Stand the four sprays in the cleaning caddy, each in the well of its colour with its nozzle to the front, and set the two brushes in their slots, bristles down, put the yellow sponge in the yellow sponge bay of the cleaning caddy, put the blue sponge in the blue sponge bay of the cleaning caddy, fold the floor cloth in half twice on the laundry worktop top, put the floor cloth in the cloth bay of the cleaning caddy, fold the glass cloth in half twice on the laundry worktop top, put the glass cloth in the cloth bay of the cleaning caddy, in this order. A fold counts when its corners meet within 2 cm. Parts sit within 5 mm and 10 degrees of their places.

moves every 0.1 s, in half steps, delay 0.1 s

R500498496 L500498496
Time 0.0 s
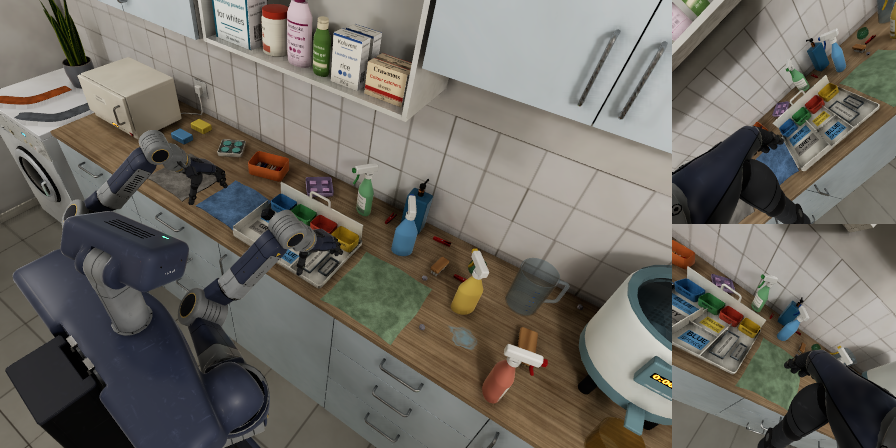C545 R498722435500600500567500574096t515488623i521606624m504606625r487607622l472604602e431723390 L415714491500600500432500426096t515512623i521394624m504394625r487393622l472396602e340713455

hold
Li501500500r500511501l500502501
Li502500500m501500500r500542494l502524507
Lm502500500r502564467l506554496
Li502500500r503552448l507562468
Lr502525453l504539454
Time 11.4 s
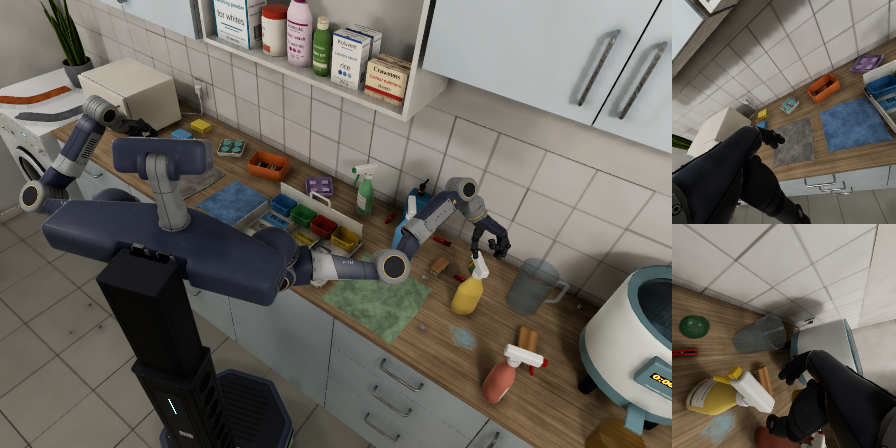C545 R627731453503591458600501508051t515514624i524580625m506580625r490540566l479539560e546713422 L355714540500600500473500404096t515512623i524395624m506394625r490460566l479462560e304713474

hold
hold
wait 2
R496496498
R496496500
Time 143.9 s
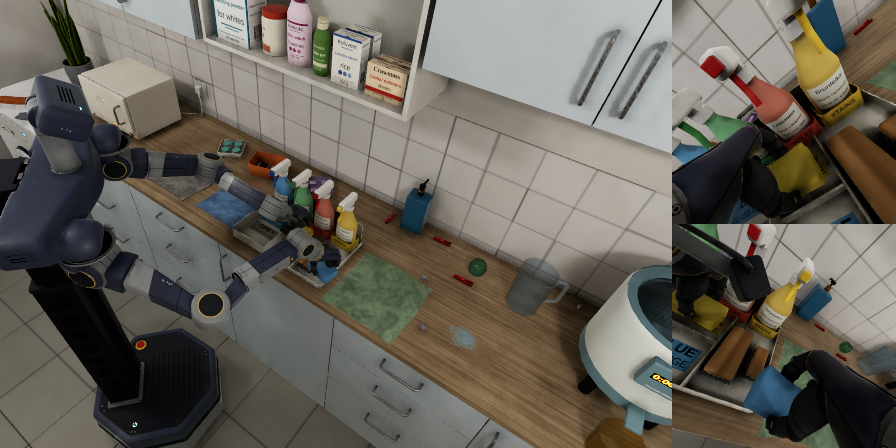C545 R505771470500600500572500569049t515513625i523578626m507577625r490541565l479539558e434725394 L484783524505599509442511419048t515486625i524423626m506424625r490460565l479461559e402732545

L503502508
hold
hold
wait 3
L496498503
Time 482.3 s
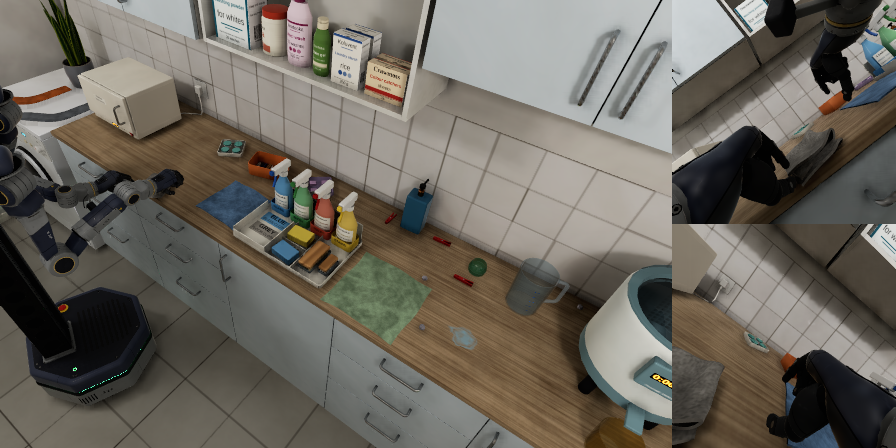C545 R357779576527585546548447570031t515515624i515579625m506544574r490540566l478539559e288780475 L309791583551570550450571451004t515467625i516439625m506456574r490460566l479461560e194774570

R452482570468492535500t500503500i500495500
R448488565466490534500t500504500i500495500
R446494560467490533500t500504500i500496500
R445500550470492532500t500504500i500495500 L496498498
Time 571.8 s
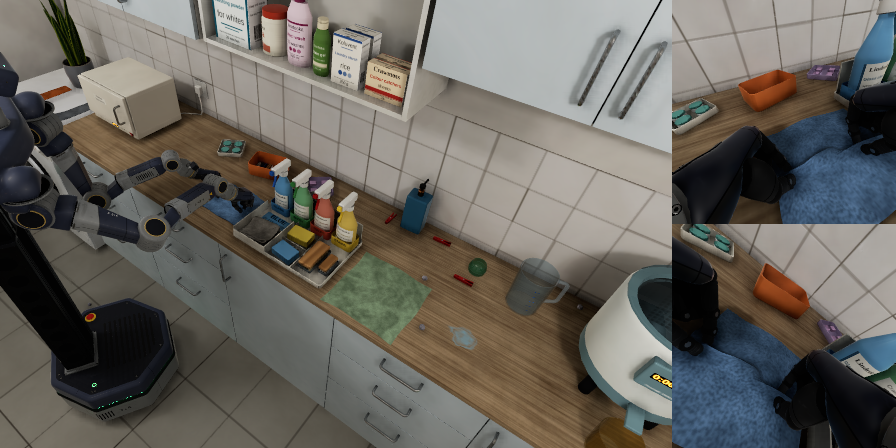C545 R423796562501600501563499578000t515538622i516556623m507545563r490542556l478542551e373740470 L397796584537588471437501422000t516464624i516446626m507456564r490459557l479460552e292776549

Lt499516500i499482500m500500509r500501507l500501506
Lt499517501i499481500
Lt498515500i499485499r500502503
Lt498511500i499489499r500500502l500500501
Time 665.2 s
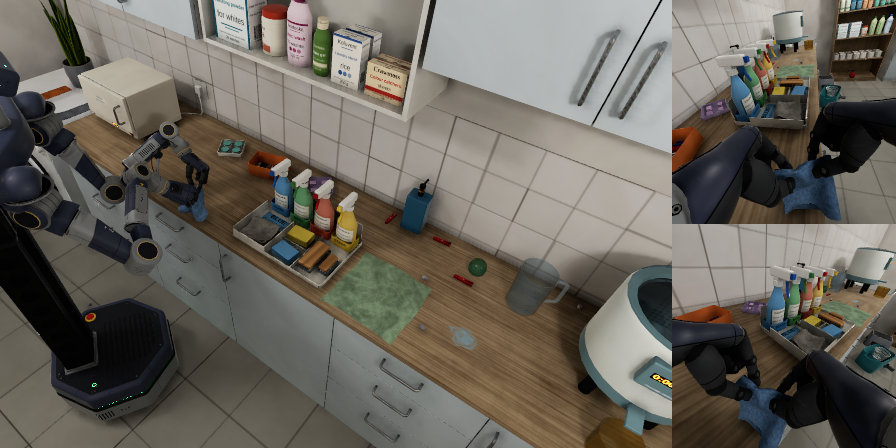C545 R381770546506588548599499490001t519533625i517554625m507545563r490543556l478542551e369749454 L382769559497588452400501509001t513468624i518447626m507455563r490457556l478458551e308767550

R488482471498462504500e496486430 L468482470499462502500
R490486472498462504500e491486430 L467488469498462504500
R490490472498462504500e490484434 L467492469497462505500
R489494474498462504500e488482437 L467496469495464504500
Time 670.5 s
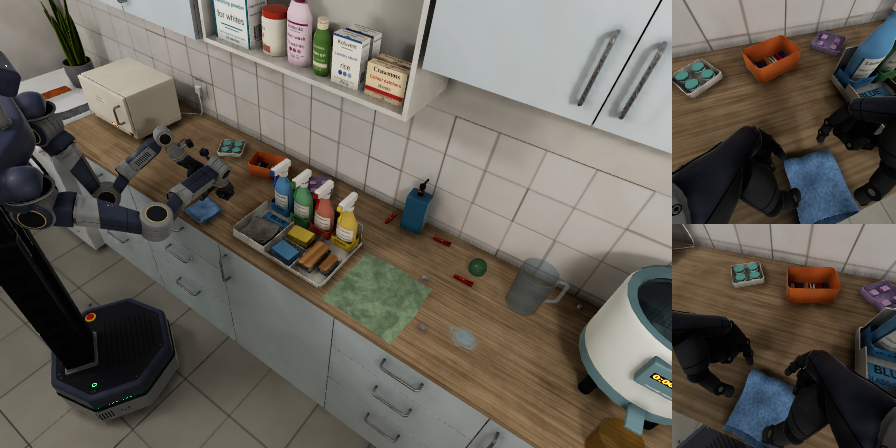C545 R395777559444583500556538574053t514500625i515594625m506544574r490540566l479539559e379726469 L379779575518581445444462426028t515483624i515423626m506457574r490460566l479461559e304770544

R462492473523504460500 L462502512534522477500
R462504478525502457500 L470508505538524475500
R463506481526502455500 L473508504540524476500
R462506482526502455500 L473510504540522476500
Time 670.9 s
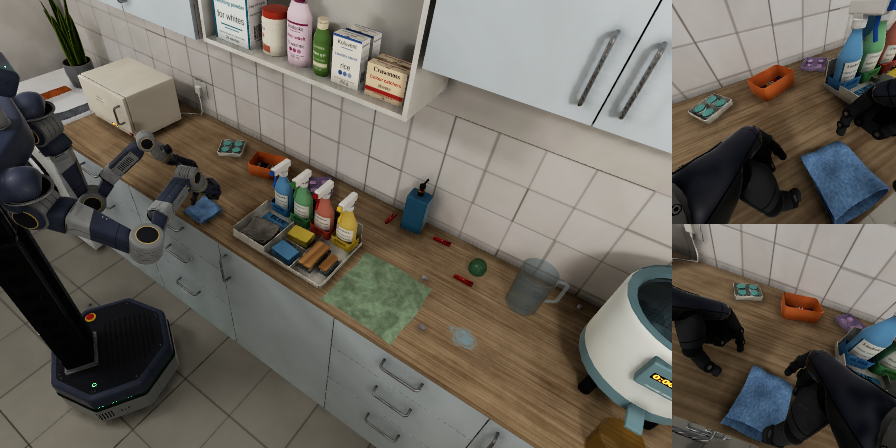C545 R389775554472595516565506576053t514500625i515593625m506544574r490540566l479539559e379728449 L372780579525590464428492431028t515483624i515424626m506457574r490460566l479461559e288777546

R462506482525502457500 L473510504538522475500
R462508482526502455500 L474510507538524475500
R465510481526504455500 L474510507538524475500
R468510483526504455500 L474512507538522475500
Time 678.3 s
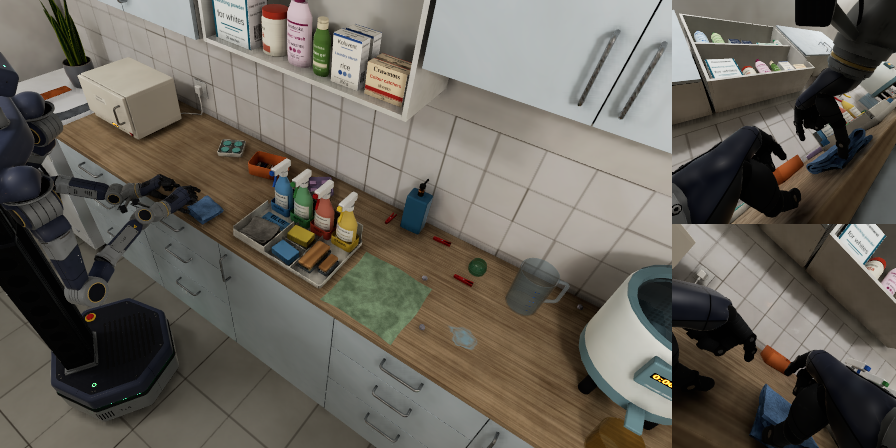C545 R375787561539574555543433560053t515500625i515593625m506544574r490540566l479539559e324777442 L357789574586549514452587492028t515483624i515424626m506457574r490460566l479461559e226770560

R488494476
R491502461
R496514455500502500500
R507530465
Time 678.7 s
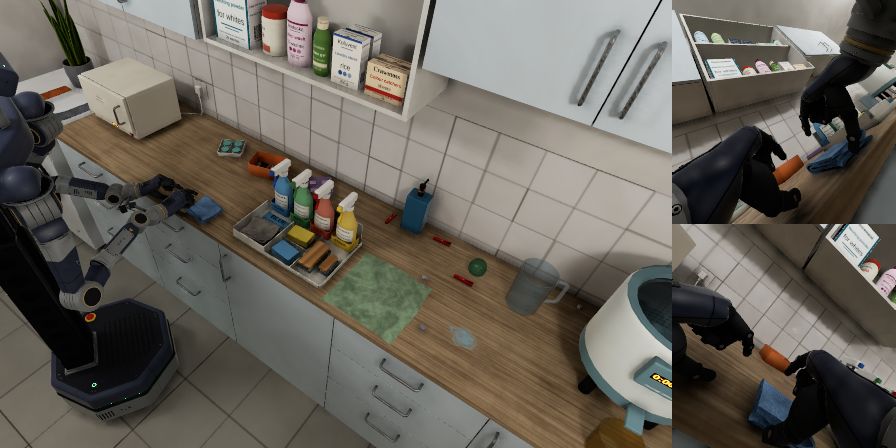C545 R374787555540574555543432559053t515500625i515593625m506544574r490540566l479539559e323776437 L357789574586549514452587492028t515483624i515424626m506457574r490460566l479461559e226770560

R516544479500504500500
R516544486
R514534491500504500500
R507520495
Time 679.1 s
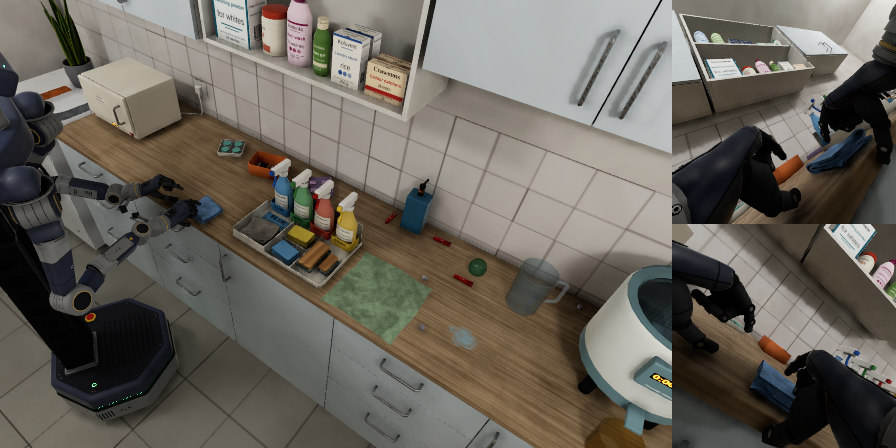C545 R377796550541574554545432558053t515500625i515593625m506544574r490540566l479539559e317776434 L357789574586549514452587492028t515483624i515424626m506457574r490460566l479461559e226770560

hold
hold
hold
R500508496498498499500
R500516491498496499500
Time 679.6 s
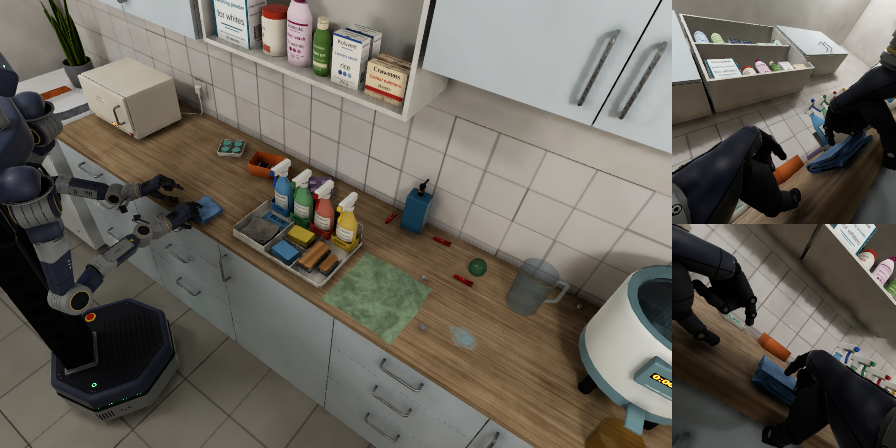C545 R378797550542574553546432558053t515500625i515593625m506544574r490540566l479539559e315777435 L357789574586549514452587492028t515483624i515424626m506457574r490460566l479461559e226770560

R499520493
R497518496e487502504
R491510491e493498492
R485504481e498494478
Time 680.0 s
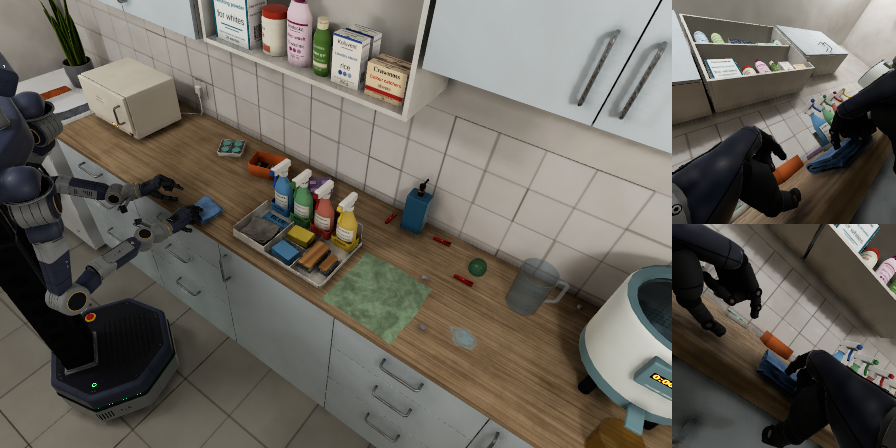C545 R378801549541574553544433559053t515500625i515594625m506544574r490540566l479539559e313777435 L357789574586549514452587492028t515483624i515424626m506457574r490460566l479461559e226770560

R482502475e500490470
R481502472i500497501e505486464
R481500472i500496501e513482462
R480500474e518480462
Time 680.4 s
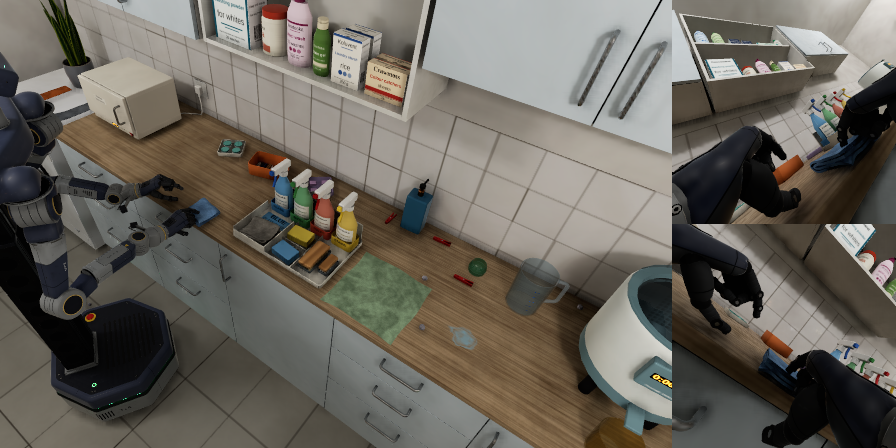C545 R375802544541574553544433559055t515500625i515596625m506544574r490540566l479539559e313775429 L357789574586549514452587492028t515483624i515424626m506457574r490460566l479461559e226770560

R479502475i500494501e516480465
R483498480e515482472
R495488493i500494501e522488484
R505480507e533494497
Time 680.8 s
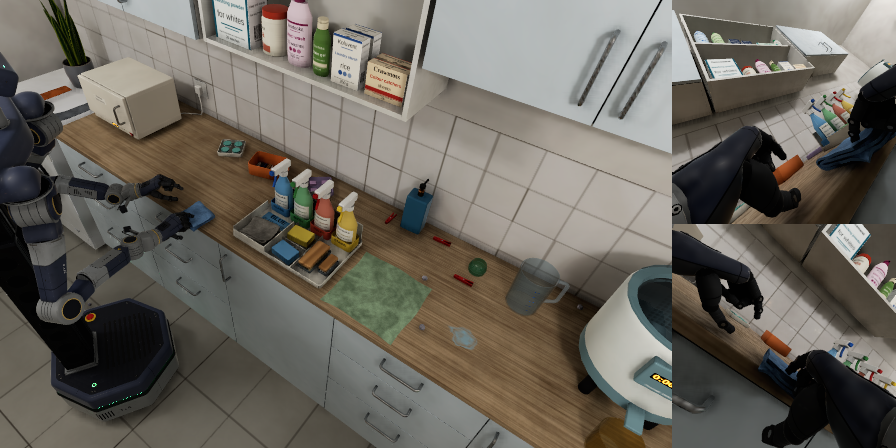C545 R371801539541574553544433559054t514500625i515595625m506544574r490540566l479539559e316771422 L357789574586549514452587492028t515483624i515424626m506457574r490460566l479461559e226770560

R516484522i500496501e536502514
R524488533i500499500e527510530
R521488533i500502500
R514484525i500503499
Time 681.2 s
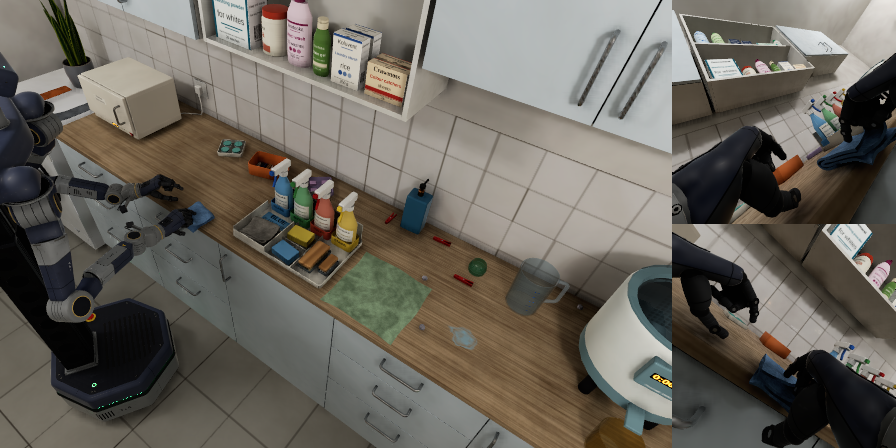C545 R374798543541574553544433559051t515500625i515590626m506544574r490540566l479539559e323771425 L357789574586549514452587492028t515483624i515424626m506457574r490460566l479461559e226770560

R503480506
R493478492i500502500
R492486489i500501500
hold
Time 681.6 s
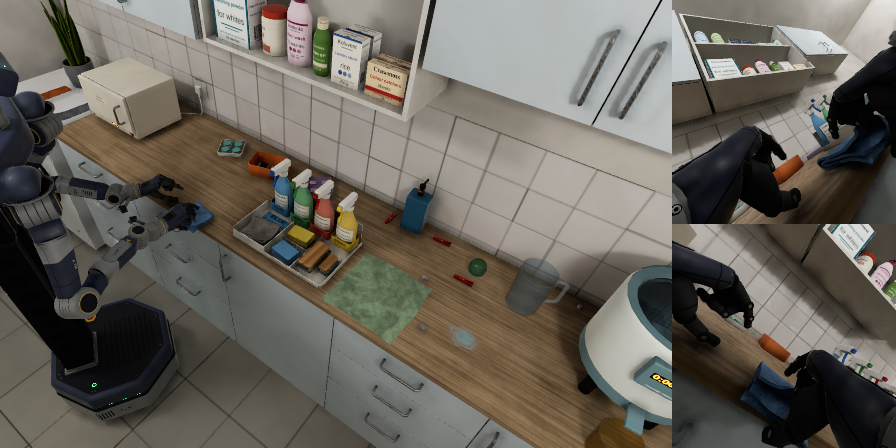C545 R376795546541574553544433559053t515500625i515593625m506544574r490540566l479539559e326771426 L357789574586549514452587492028t515483624i515424626m506457574r490460566l479461559e226770560

R498498499
hold
hold
R503506506
R508512511
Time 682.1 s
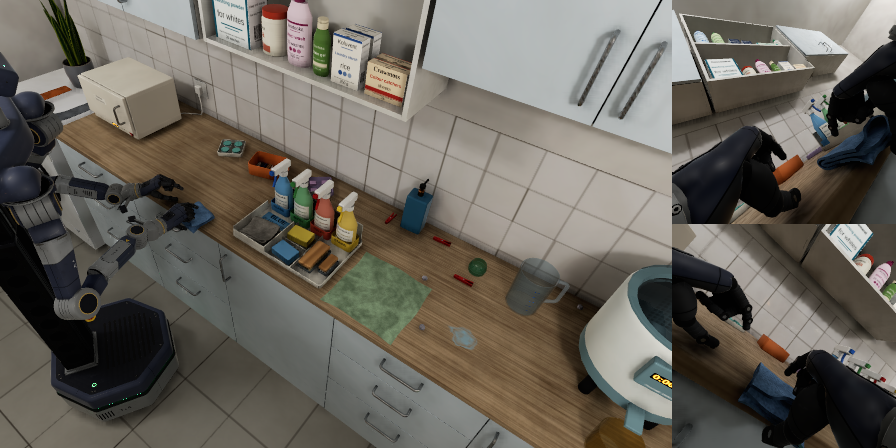C545 R375794545541574553544433559053t514500625i515593626m506544574r490540566l479539559e326770425 L357789574586549514452587492028t515483624i515424626m506457574r490460566l479461559e226770560

R511506517
R512496520
R507486513
R501476503
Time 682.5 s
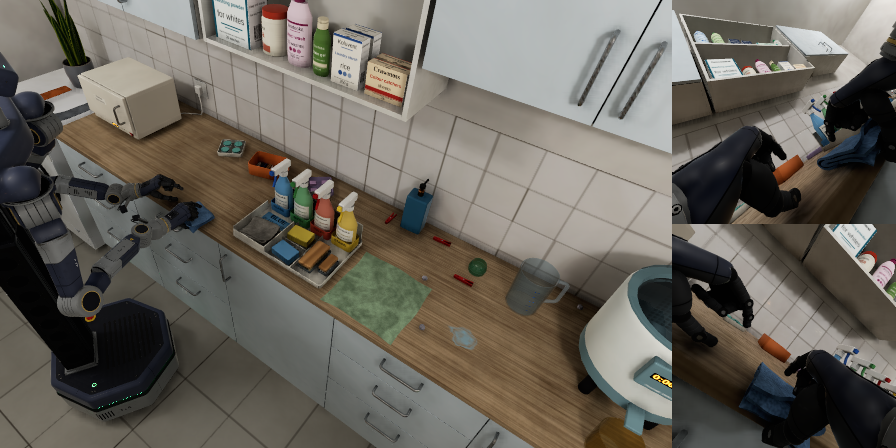C545 R378795549541574553544433559053t514500625i515593626m506544574r490540566l479539559e327772430 L357789574586549514452587492028t515483624i515424626m506457574r490460566l479461559e226770560

R498474499
R498480499
R500488500
hold
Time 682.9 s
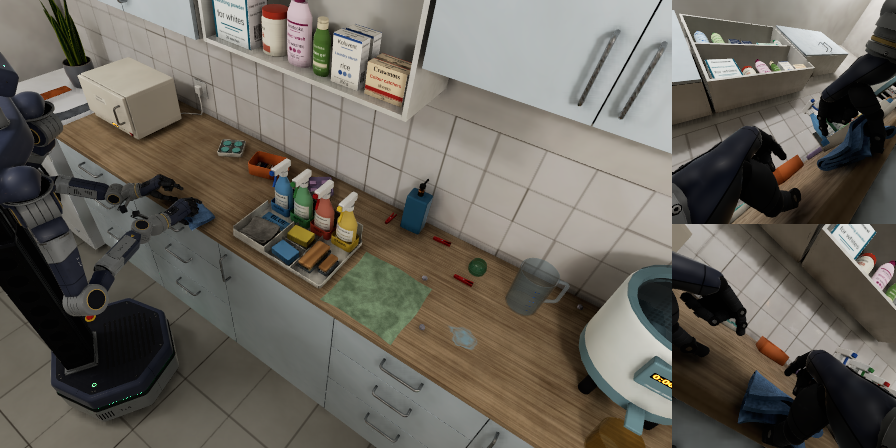C545 R378791549541574553544433559053t515500625i515593626m506544574r490540566l479539559e331771429 L357789574586549514452587492028t515483624i515424626m506457574r490460566l479461559e226770560

hold
hold
R496500498t500504500i500496500
hold
R497500496i500496500
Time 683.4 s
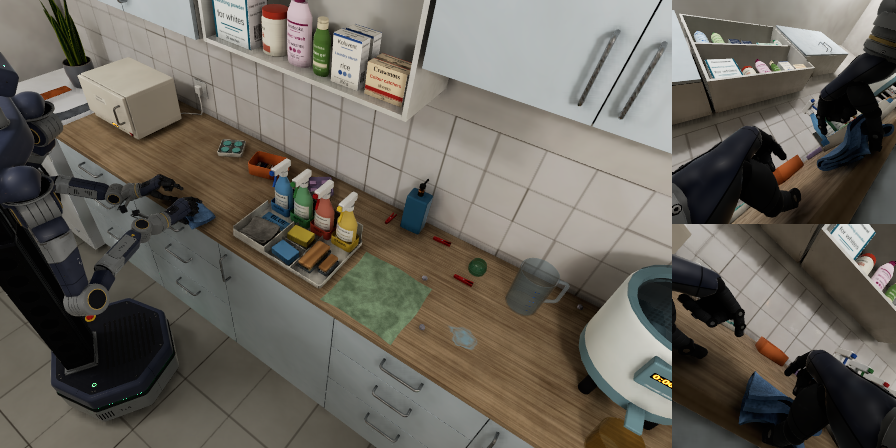C545 R379790549541574553544433559052t515501625i515592626m506544574r490540566l479539559e331771429 L357789574586549514452587492028t515483624i515424626m506457574r490460566l479461559e226770560

R497502496t500504500i500496500
R496502495t500504500i500496500
Ri500496500
R497500496t500504500i500496500
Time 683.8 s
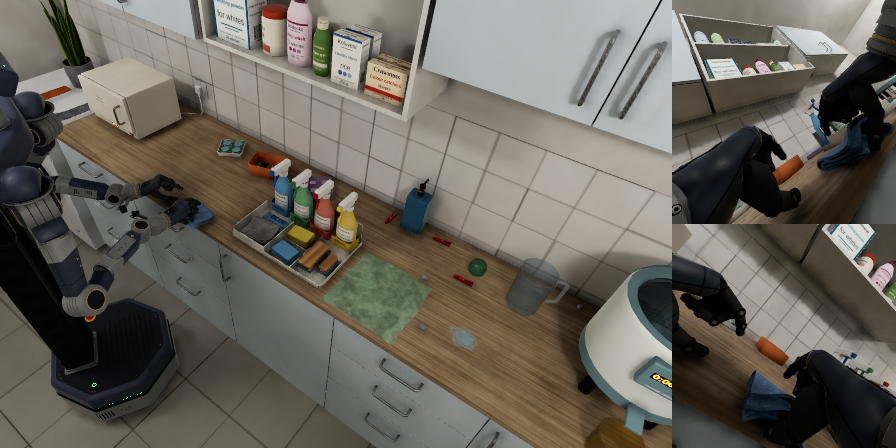C545 R378791549541574553544433559044t515506625i515587626m506544574r490540566l479539559e330771429 L357789574586549514452587492028t515483624i515424626m506457574r490460566l479461559e226770560

R496502495i500495500
Rt500503500i500495500
R496502498t500503500i500495500
R497502496t500503500i500495500
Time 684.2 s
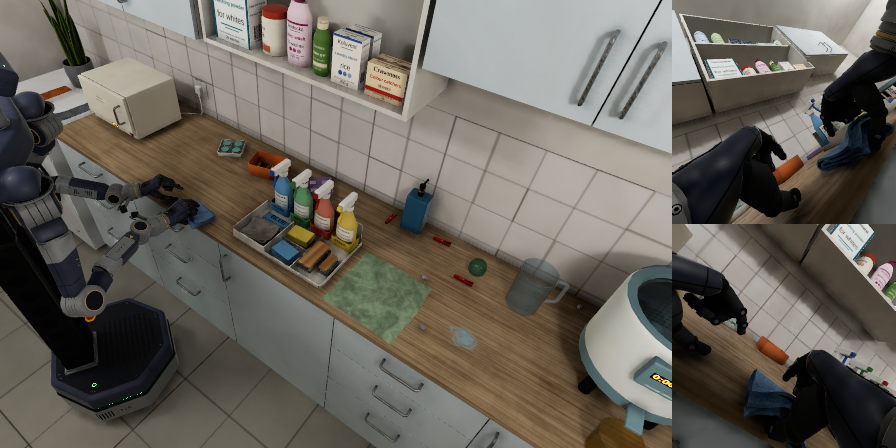C545 R378791548541574553544433559038t515509625i515581626m506544574r490540566l479539559e330771428 L357789574586549514452587492028t515483624i515424626m506457574r490460566l479461559e226770560

R496502495t500504500i500495500
R496500495t500504500i500495500
R496500495t500504500i500495500
R497502496t500504500i500494500
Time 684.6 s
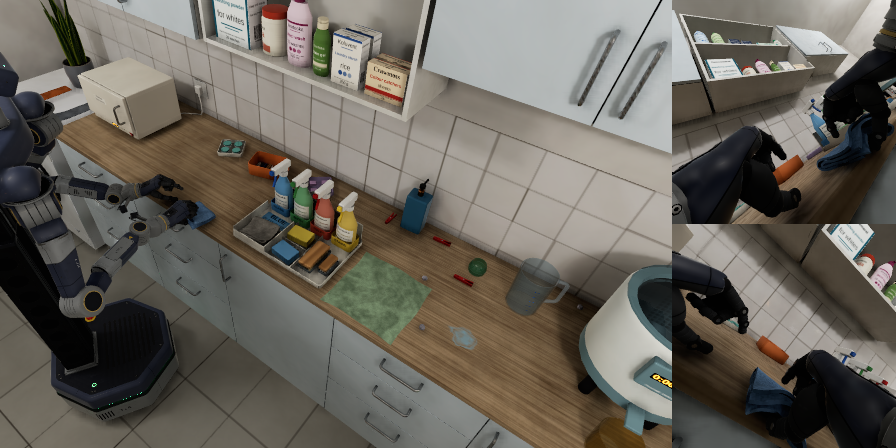C545 R377792548541574553544433559032t515513625i515575626m506544574r490540566l479539559e329771428 L357789574586549514452587492028t515483624i515424626m506457574r490460566l479461559e226770560

R497502496t501505500i500494500
R497502496i500494500
R495502497t500505500i500494500
R495502497t500505500i500494500
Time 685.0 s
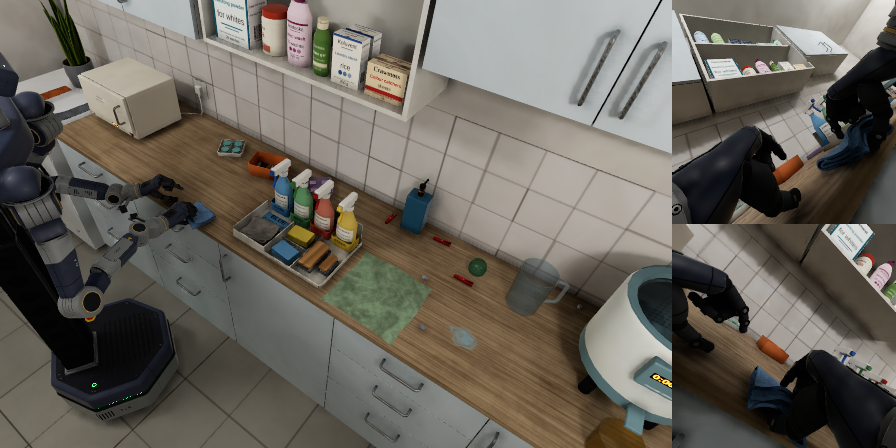C545 R377792547541574553544433559024t515518625i515569626m506544574r490540566l479539559e328771427 L357789574586549514452587492028t515483624i515424626m506457574r490460566l479461559e226770560

R497502496t500505500i500494500
R497500496t500505500i500493500
R496502495t500506500i501493500
Rt500506500i501493500
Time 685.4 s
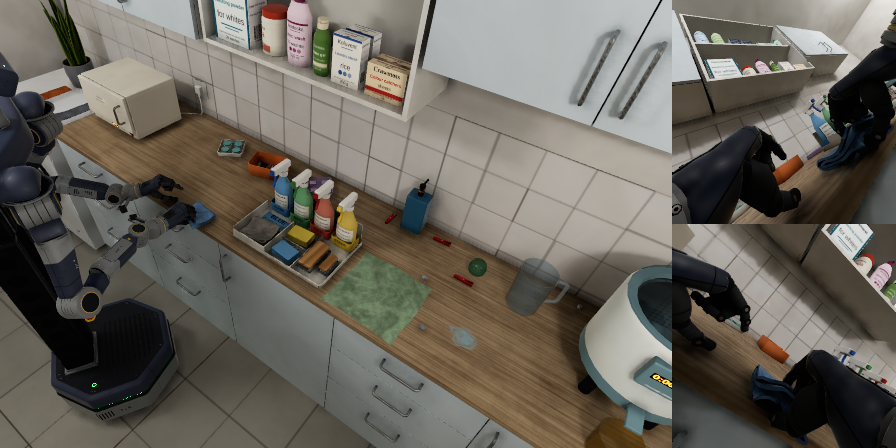C545 R376793546541574553544433559015t515522625i515563626m506544574r490540566l479539559e327771427 L357789574586549514452587492028t515483624i515424626m506457574r490460566l479461559e226770560

R497502496t500506500i501493500
Rt500506499i501492499
R496500498t500507499i501490498
R496500498t500505499i501494498
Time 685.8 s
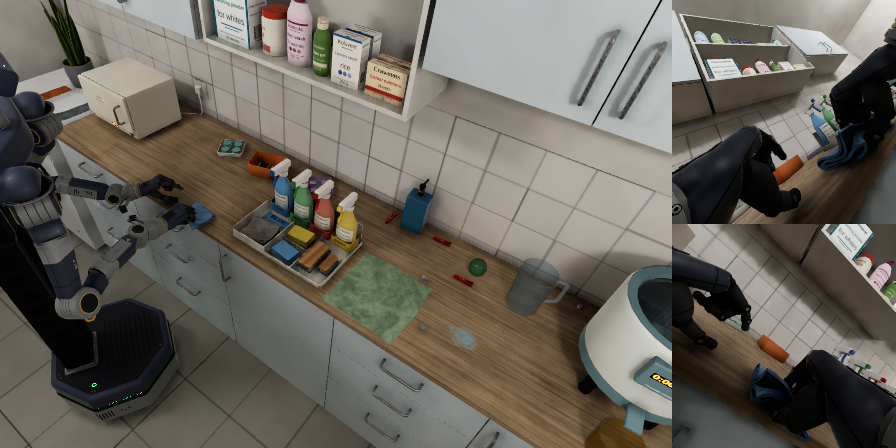C545 R376794546541574553544433559009t515527625i516558627m506544574r490540566l479539559e327771426 L357789574586549514452587492028t515483624i515424626m506457574r490460566l479461559e226770560

Rt500507498i502489497r500500499
Rt501513497i503484495m500500497r500500497l500500498
Rt501518495i503482493
Rm500500497r500500497l500500497
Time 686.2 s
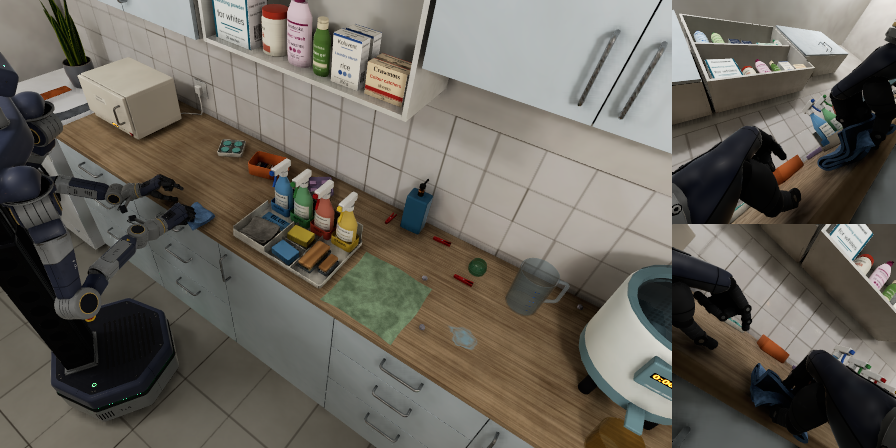C545 R376794546541574553544433559008t515526625i517554626m506544573r490540565l479540559e326771426 L357789574586549514452587492028t515483624i515424626m506457574r490460566l479461559e226770560

Ri502484494m500500497r500500497
Rm500500497r500500497l501501498
Rm500500497r500500497l501501498
Rm500500497r500500497l500501498
